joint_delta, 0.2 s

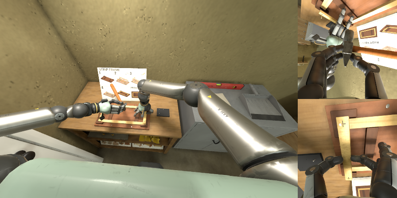R joints 76 -8 -107 56 -69 -4 64, 532 72 54, 0 0 -100, -1 100 0, 16, tips 0 -19 128, 23 82 143, 0 15 130, -23 87 141. L joints 65 84 -103 123 -1 2 -22, 496 223 223, 57 -66 -49, 73 68 -8, 13, tips 0 13 144, 23 -18 145, 0 -18 145, -23 -31 147. Torso joints 865. Base. Head 5 52. Camera 131 10 765, 62 5 -79, 8 -100 0

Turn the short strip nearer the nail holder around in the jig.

R513501493511499512451485t500508496i500497502m500487493r500499501 L500501500501500500499487t500481491i500513495m500515495r500500500 B500500500
